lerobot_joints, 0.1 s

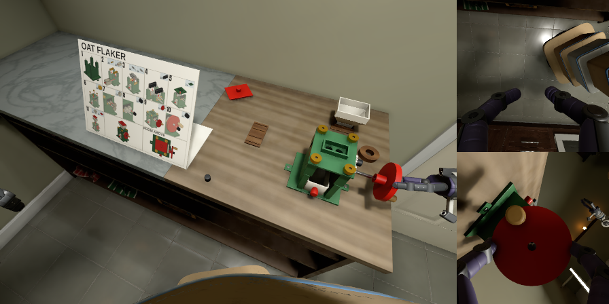R joints 44 72 -86 50 -61 92 -50, 287 -441 107, 30 93 -20, -55 34 77, 85, tips 0 -52 146, 0 49 147. L joints 148 54 -125 136 -77 31 -128, 271 333 256, 0 0 -100, -41 -91 0, 30, tips 0 24 146, 0 -23 146. Torso joints 590. Base. Camera 89 -11 571, 59 -7 -80, -13 -99 0
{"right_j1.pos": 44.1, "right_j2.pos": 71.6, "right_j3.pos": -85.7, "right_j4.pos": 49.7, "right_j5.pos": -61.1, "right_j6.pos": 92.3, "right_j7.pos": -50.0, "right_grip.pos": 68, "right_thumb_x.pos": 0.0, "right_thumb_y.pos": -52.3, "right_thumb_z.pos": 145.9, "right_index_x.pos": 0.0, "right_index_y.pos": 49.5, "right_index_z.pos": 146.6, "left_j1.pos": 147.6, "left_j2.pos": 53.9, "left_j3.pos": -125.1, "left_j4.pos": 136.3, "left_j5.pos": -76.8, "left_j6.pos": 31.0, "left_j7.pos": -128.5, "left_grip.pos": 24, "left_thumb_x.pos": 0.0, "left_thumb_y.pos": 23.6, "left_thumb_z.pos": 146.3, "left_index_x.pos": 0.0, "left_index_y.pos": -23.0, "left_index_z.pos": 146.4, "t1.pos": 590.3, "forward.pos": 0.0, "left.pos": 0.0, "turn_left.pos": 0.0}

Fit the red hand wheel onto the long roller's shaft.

{"right_j1.pos": 43.6, "right_j2.pos": 71.4, "right_j3.pos": -83.6, "right_j4.pos": 50.2, "right_j5.pos": -63.4, "right_j6.pos": 91.0, "right_j7.pos": -51.3, "right_grip.pos": 56, "right_thumb_x.pos": 0.0, "right_thumb_y.pos": -15.2, "right_thumb_z.pos": 140.2, "right_index_x.pos": 0.0, "right_index_y.pos": -3.6, "right_index_z.pos": 131.7, "left_j1.pos": 147.6, "left_j2.pos": 53.9, "left_j3.pos": -125.1, "left_j4.pos": 136.4, "left_j5.pos": -76.8, "left_j6.pos": 31.0, "left_j7.pos": -128.4, "left_grip.pos": 24, "left_thumb_x.pos": 0.0, "left_thumb_y.pos": 23.6, "left_thumb_z.pos": 146.3, "left_index_x.pos": 0.0, "left_index_y.pos": -23.1, "left_index_z.pos": 146.4, "t1.pos": 590.3, "forward.pos": 0.2, "left.pos": 0.1, "turn_left.pos": 0.0}
